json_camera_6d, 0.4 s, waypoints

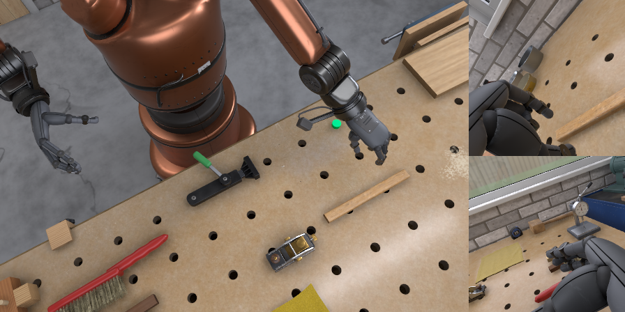R -283 -25 707, 93 29 21, -20 90 -38, 81, tips 13 -10 103, 18 89 104, 3 90 105, -11 90 102. L 277 -2 776, 26 49 83, -69 -50 51, 24, tips 13 -14 105, 13 -64 106, 5 -37 62, -8 -34 55. Camera 826, -9 -42 -90
{"right": {"position": [-0.283, -0.025, 0.707], "rotation": [0.301, -0.316, -0.900, -0.200, 0.902, -0.383], "gripper": 0.081, "thumb": [0.013, -0.010, 0.103], "index": [0.018, 0.089, 0.104], "middle": [0.003, 0.090, 0.105], "ring": [-0.011, 0.090, 0.102]}, "left": {"position": [0.277, -0.002, 0.776], "rotation": [-0.672, 0.711, -0.209, -0.694, -0.504, 0.515], "gripper": 0.024, "thumb": [0.013, -0.014, 0.105], "index": [0.013, -0.064, 0.106], "middle": [0.005, -0.037, 0.062], "ring": [-0.008, -0.034, 0.055]}}

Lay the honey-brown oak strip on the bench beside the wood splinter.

{"right": {"position": [-0.283, -0.025, 0.707], "rotation": [0.300, -0.316, -0.900, -0.199, 0.902, -0.384], "gripper": 0.081, "thumb": [0.013, -0.010, 0.103], "index": [0.018, 0.089, 0.104], "middle": [0.003, 0.090, 0.105], "ring": [-0.011, 0.090, 0.102]}, "left": {"position": [0.294, 0.074, 0.793], "rotation": [-0.753, 0.610, 0.248, -0.478, -0.765, 0.431], "gripper": 0.024, "thumb": [0.013, -0.013, 0.105], "index": [0.013, -0.064, 0.106], "middle": [0.005, -0.037, 0.062], "ring": [-0.008, -0.034, 0.056]}}
